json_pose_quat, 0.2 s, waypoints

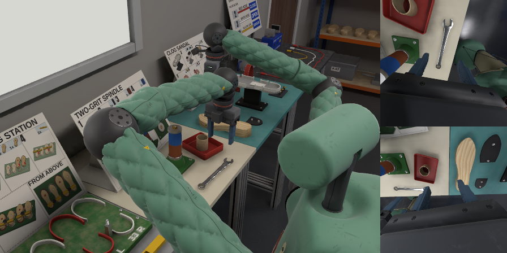R 497 -625 1077, 0 0 -100, 0 -100 0, 66. L 405 -412 998, 0 0 -100, -96 27 -1, 70. Camera 144 668 1681, 28 -82 -50, -94 -33 1
{"right": {"position": [0.497, -0.625, 1.077], "rotation": [0.001, 1.000, 0.000, 0.000], "gripper": 0.066}, "left": {"position": [0.405, -0.412, 0.998], "rotation": [0.000, -0.606, 0.796, -0.003], "gripper": 0.070}}

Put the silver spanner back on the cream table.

{"left": {"position": [0.406, -0.412, 1.003], "rotation": [0.001, -0.605, 0.796, -0.001]}}
